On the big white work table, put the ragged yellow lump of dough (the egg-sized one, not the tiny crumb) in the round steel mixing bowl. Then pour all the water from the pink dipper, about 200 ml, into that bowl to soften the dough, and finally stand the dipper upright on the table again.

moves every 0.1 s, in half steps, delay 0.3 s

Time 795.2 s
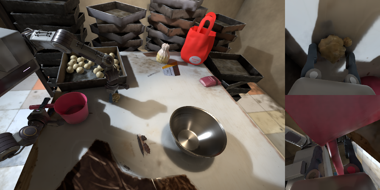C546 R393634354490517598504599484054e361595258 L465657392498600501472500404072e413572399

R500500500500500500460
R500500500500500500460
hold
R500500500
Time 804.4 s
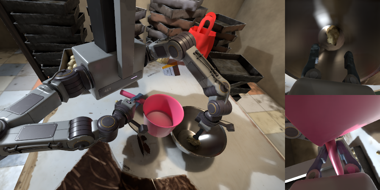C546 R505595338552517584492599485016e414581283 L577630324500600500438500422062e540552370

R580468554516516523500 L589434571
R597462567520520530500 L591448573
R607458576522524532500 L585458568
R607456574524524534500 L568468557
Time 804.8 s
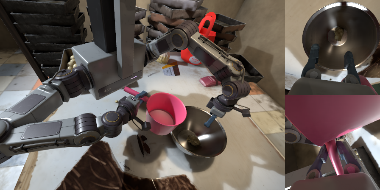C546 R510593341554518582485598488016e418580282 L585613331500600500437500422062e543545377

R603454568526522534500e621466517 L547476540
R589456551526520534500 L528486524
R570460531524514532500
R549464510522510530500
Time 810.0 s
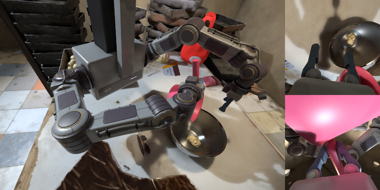C546 R555572346552516584417534545015e466574289 L601605344500600500438500422062e552544386

R429512515489474461500
R427516511489472461500
R427518509491470461500
R427522509491470461500
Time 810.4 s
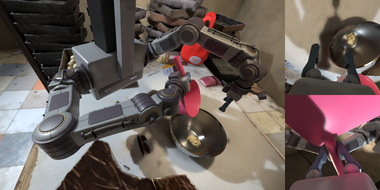C546 R544572350548513587425557533015e458573285 L601605344500600500438500422062e552544386

R427522509491470461500
R427522509491470461500
R427520509491470461500
R427522509491470461500
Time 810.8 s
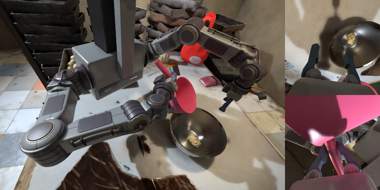C546 R531575352536509593436574518015e452577282 L601605344500600500438500422062e552544386

R425520509491470461500
R425522507491470461500
R425522507491470461500
R427522507489470461500
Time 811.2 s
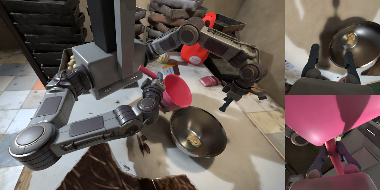C546 R519578353522507597452588504015e446579281 L601605344500600500438500422062e552544386

R427522507489470461500
R427526507489470461500
R427540507491470461500
R429560505491472463500
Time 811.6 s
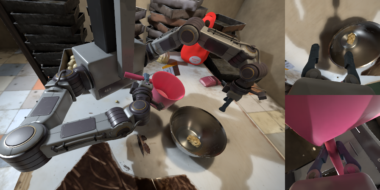C546 R508582354510509599470595494015e441579280 L601605344500600500438500422062e552544386

R446590504494478471500
R466614502495486482500e506510500
R484632501497492490500e522520498
R494638502
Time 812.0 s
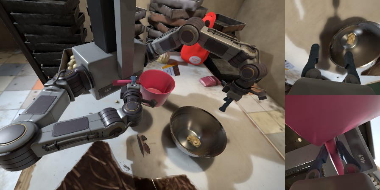C546 R495589356495514599497599486015e436577280 L601605344500600500438500422062e552544386

R498640502
R498636500
R498618500
R500594500
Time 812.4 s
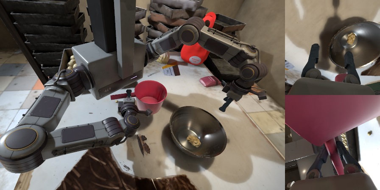C546 R492611356491515598503599485015e438580280 L601605344500600500438500422062e552544386

R500566500
R500544500498500500500
R500524500
hold
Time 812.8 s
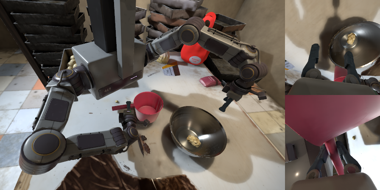C546 R492628356491515598503599485015e445586280 L601605344500600500438500422062e552544386

hold
hold
hold
R500500500500500500540
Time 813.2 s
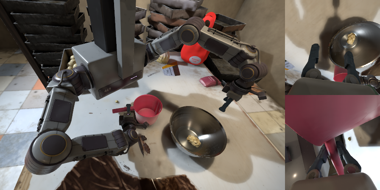C546 R492634356491516598503599484015e448587280 L601605344500600500438500422062e552544386

R500500500500500500540
R500500500500500500540
R500500500500500500540
R500500500500500500537
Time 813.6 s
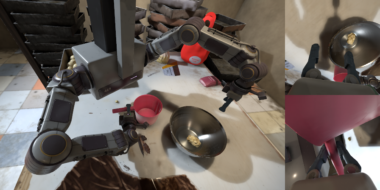C546 R492634356491516598503599484016e448587280 L601605344500600500438500422062e552544386

hold
hold
hold
hold
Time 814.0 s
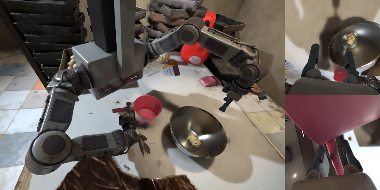C546 R492634356491516598503599484045e448587280 L601605344500600500438500422062e552544386

hold
R501498492
R502492476
R505482454
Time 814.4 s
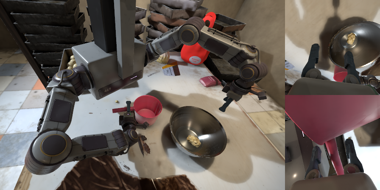C546 R492634356491516598503599484060e448587280 L601605344500600500438500422062e552544386

R507468430
R508448422
R505422430
R504400444
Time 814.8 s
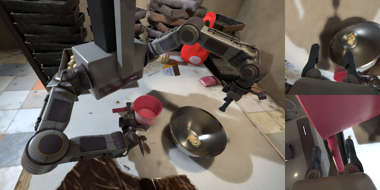C546 R492632352491516598503599484060e446586280 L601605344500600500438500422062e552544386

R503388456
R503388462
R500400468
R500418474
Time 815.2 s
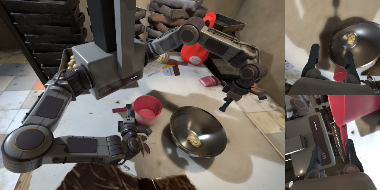C546 R493622341491517598503599483060e440580280 L601605344500600500438500422062e552544386

R499442482
R501462490
hold
hold
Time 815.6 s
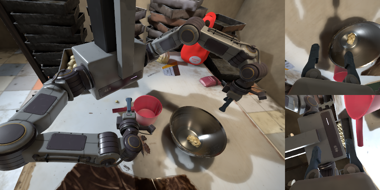C546 R494604335491517598503599483060e433577280 L601605344500600500438500422062e552544386

hold
hold
hold
hold
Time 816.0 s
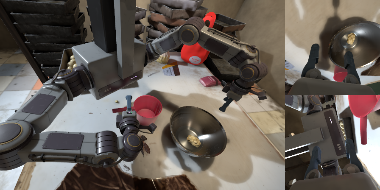C546 R494600334491517598503599484060e432577280 L601605344500600500438500422062e552544386

hold
hold
hold
hold
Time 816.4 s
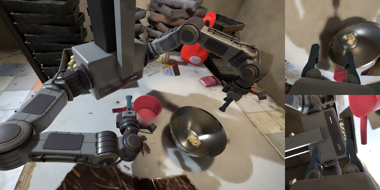C546 R494600334491516598503599484060e432577280 L601605344500600500438500422062e552544386

hold
hold
hold
hold
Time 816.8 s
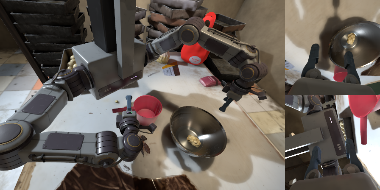C546 R494600334491516598503599484060e432577280 L601605344500600500438500422062e552544386

hold
hold
hold
hold
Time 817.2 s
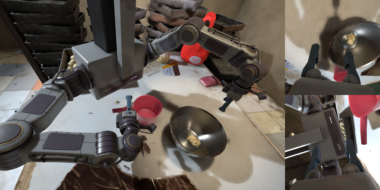C546 R494600334491516598503599484060e432577280 L601605344500600500438500422062e552544386

hold
hold
hold
hold
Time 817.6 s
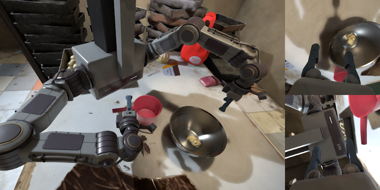C546 R494600334491516598503599484060e432577280 L601605344500600500438500422062e552544386

done
